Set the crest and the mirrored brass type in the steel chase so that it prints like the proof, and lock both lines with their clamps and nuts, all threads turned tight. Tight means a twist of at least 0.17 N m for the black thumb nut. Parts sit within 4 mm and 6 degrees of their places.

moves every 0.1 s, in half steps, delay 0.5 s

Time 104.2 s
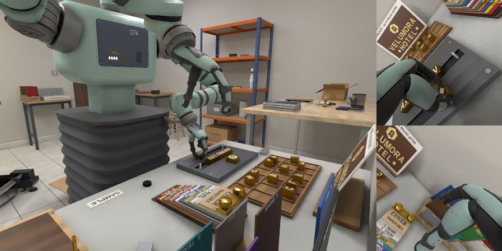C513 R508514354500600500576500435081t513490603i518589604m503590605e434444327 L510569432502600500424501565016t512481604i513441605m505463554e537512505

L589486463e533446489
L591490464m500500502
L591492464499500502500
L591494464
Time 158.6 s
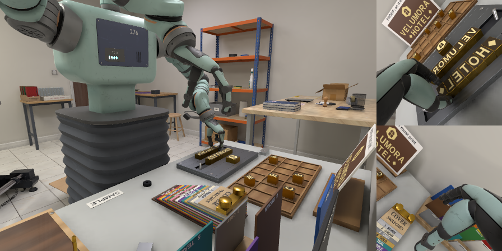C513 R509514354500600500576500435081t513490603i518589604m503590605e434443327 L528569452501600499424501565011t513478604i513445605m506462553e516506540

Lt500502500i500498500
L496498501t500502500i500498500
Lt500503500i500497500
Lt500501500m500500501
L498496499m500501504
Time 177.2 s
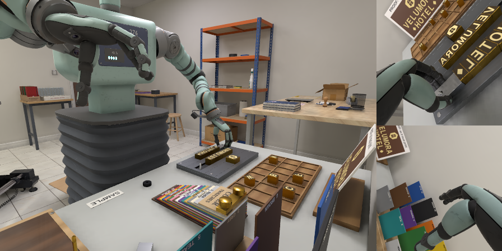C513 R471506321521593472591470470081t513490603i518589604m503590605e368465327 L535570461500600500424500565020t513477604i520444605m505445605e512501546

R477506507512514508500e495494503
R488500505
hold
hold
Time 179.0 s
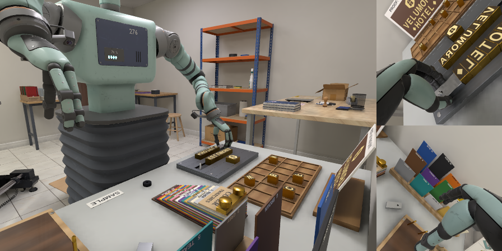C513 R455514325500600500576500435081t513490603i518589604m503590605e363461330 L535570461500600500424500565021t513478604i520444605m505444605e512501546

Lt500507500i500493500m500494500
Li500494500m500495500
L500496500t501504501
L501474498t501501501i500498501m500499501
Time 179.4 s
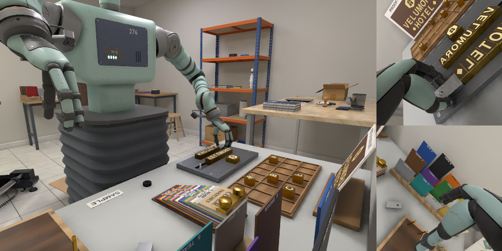C513 R455514325500600500576500435081t513490603i518589604m503590605e363461330 L535570461500600500424500565025t512480604i520442605m505442605e512501546

L498450493t501493500i500502500m500502500e520476502
L479452466t501486498i499507500m500506499e517510486
L460464435t500499500i500501500m500501500e506562460
L450474417t499503500i500501500m500500501
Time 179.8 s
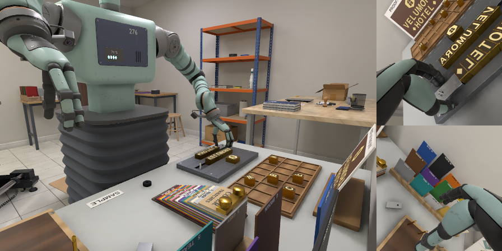C513 R455514325500600500576500435081t513490603i518589604m503590605e363462330 L535570461500600500424500565039t512487604i520434605m505435605e512501546

L445484414i500499500m500499501
L438490418
L429494425
L425496431e453574416
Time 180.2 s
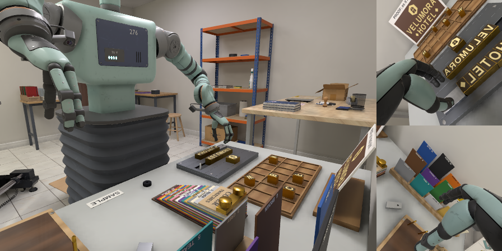C513 R455514325500600500576500435081t513490603i518589604m503590605e363462330 L532561455500600500424500565028t514479604i520438605m505438605e515500545

L425496432e450562413
L425496432e443552413
L425496432e441542414
L423498432e440532416
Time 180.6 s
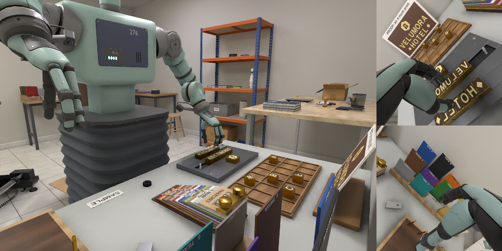C513 R455514325500600500576500435081t513490603i518589604m503590605e363461330 L519559437500600501424500565034t513484604i520437605m505437606e511522528

L425498432e444524419
L425498432e445514422
L425496432e449506423
L430496436e453500429
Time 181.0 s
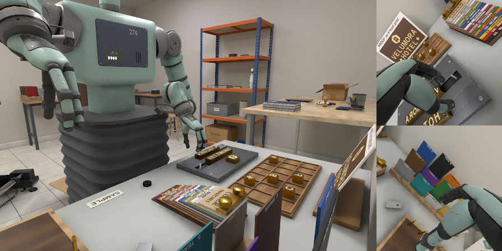C513 R455514325500600500576500435081t513490603i518589604m503590605e363461330 L502558421500600501424500565034t513484604i520437605m505437606e499536508

L434498442497500501500e467496433
L446498452e489494442
L461498465e500492454
L478498483e502494473
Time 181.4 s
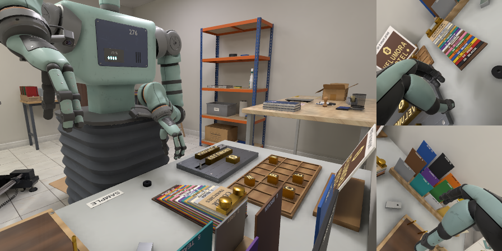C513 R455514325500600500576500435081t513490603i518589604m503590605e363461330 L483558403501600501424500565034t513484604i520437605m505437606e483542485

hold
hold
L501496503
hold
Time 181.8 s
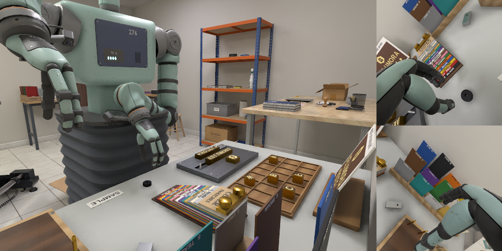C513 R455514325500600500576500435081t513490603i518589604m503590605e364462330 L471559391501600500424500565034t513484604i520437605m505437606e478541472

hold
hold
hold
hold
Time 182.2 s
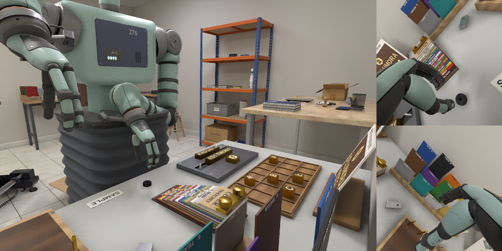C513 R455514325500600500576500435081t513490603i518589604m503590605e364462330 L470558391500600500424500565034t513484604i520437605m505437606e478541471

L501510504e517500499
L501524504e532498498
L501532503e532498499
L503538505e524500503
L501542504e519500506
L501538504e516498503
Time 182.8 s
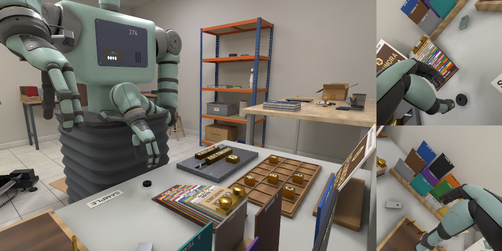C513 R455514325500600500576500435081t513490603i518589604m503590605e364462330 L470559390500600500424500565034t513484604i520437605m505437606e480541471

L501530504e512498502
L501522503e508500500
L499510502e505500497
L499502502
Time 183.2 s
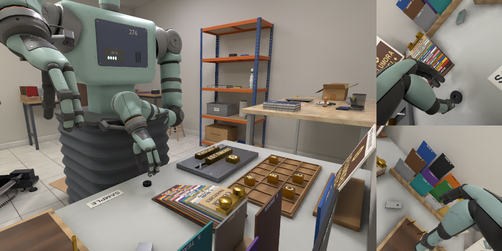C513 R455514325500600500576500435081t513490603i518589604m503590605e364462330 L471566391500600500424500565034t513484604i520437605m505437606e485541472

hold
hold
Lt500497500i500502500m500503500
Lt500492500i500508500m500508500
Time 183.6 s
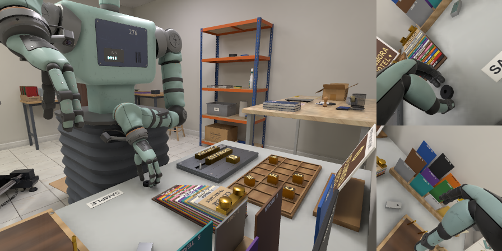C513 R455514325500600500576500435081t513490603i518589604m503590605e364462330 L471574391500600500424500565034t513484604i520437605m505437605e488540472

Lt500498500i500502500m500501500
Lt501492499i500502500m500503499
Lt501487497i500504499m500505498
Lt501485497i500506499m500507498
hold
Li499506499m500506499
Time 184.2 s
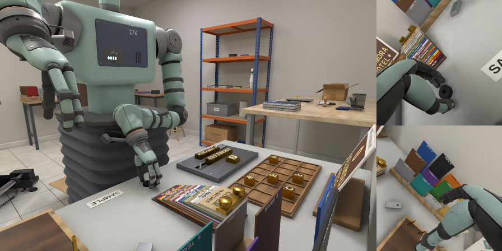C513 R455514325500600500576500435081t513490603i518589604m503590605e364462330 L471574391500600500424500565028t512482604i520441605m505441605e488540472

L499494504t500492498
L499470504t500491498
L502444507500498500500t500492498
L521438526500490500500t500494499i500503500m500504499
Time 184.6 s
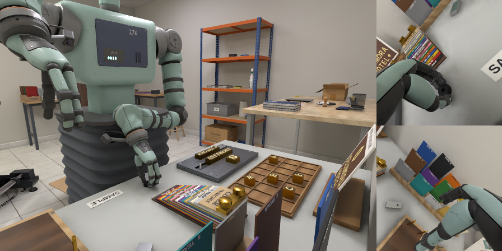C513 R455514325500600500576500435081t513490603i518589604m503590605e364462330 L471574391500600500424500565018t513474603i520443605m505443604e488540472

L542446547500482500500t500492498i500503499m500505498e480506536
L559464567501476498500t500490497i500504499e490506551
L570482578501470498500t501489497i499505499m500506498e494506565
L573492582501468498500e497504568
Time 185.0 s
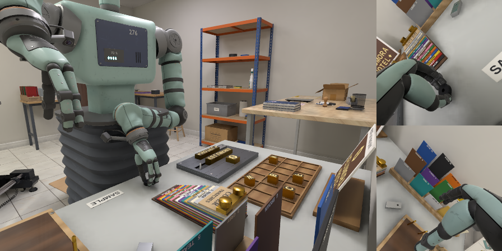C513 R455514325500600500576500435081t513490603i518589604m503590605e364461330 L471570391500600500424500565018t513475604i520444605m505444605e485541473

L573496582501468498500t501488497i499506499m500507498e497500568
L575498582501468498500e500496567
L575500582501468498500e502494566
L573500582501468498500e501490563
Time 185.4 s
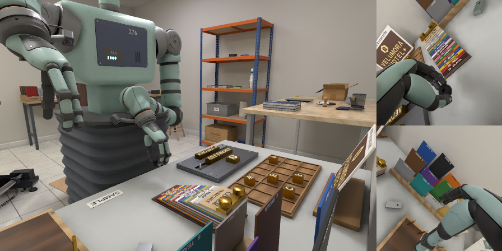C513 R455514325500600500576500435081t513490603i518589604m503590605e364462330 L481560402500600500415500553018t513475604i520444605m505444605e483542484

L575500582503468499500e502486561
L575502582502468501500e503484558
L573502582500470500500e504484556
L573500582501470498500e503484551
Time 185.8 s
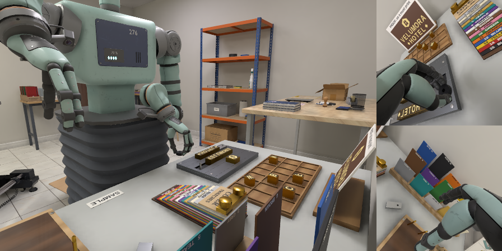C513 R455514325500600500576500435081t513490603i518589604m503590605e363461330 L497560420500600499405500532017t513475604i520445605m506444605e483541499

L575500582501468498500e502482547
L572500577501468498500e502482540
L565500573501472498500e504484533
L552500560501478498500e504486526
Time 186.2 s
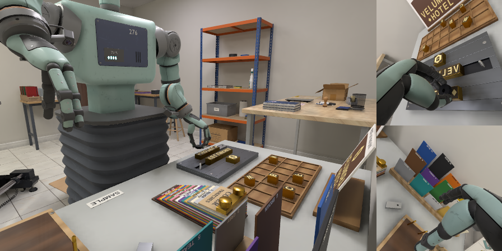C513 R455514325500600500576500435081t513490603i518589604m503590605e363461330 L511560435499600500401499511017t513475604i520445605m506444605e484539509

L540500546503482499500e503492516
L522498524e502496507
L506498508t500490497i499504499m499506498
Lt500492498i500503499m499505498
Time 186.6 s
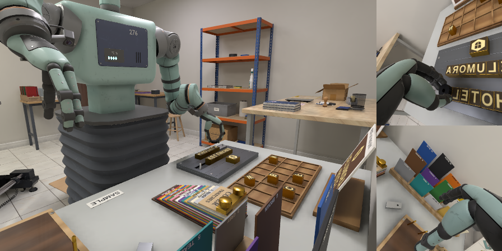C513 R455514325500600500576500435081t513490603i518589604m503590605e363461330 L529561454499600499401499485017t513475604i520445605m506444605e485534522

hold
hold
hold
L502498501
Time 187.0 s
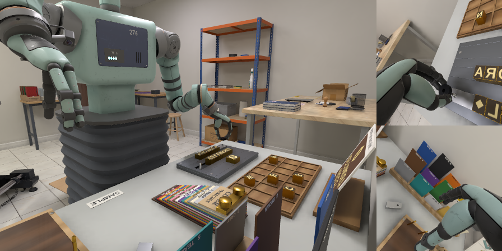C513 R455514325500600500576500435081t513490603i518589604m503590605e363461330 L536561462500600500403499475017t513475604i520445605m506444605e485533524

hold
hold
hold
hold
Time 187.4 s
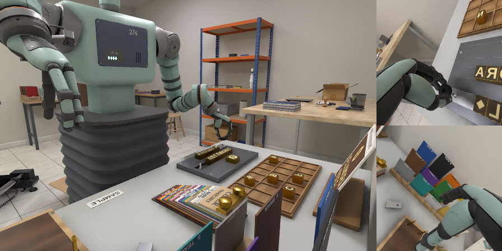C513 R455514325500600500576500435081t513490603i518589604m503590605e363461330 L536561462500600500403500475018t513475604i520445605m505445605e485533524

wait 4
L497500501
L496502501
L496510499
L497514501
L499508502
hold
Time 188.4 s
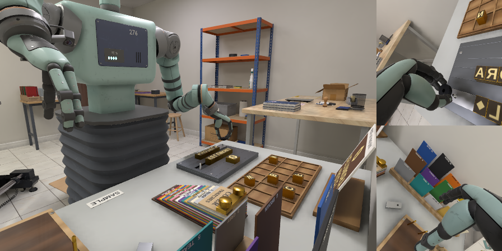C513 R455514325500600500576500435081t513490603i518589604m503590605e363461330 L536561462500600500403500475018t513475604i520445605m505445605e485533524

hold
hold
L501500503
L501504503
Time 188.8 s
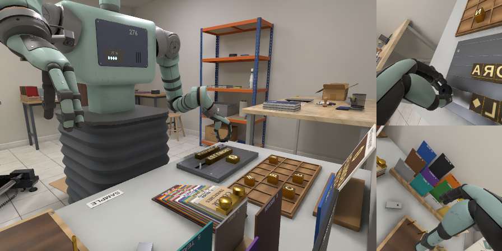C513 R455514325500600500576500435081t513490603i518589604m503590605e363461330 L536563462500600500403500475018t513475604i520445605m505445605e485533525

L499504502498500499500
L499502502
L499502502
hold
L500502500
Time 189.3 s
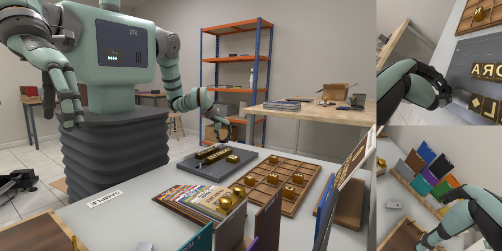C513 R455514325500600500576500435081t513490603i518589604m503590605e363461330 L536564462500600500403500475018t513475604i520445605m505445605e486532525

L500504500
L499504502
L499502502
L501500503t500490497i499503499
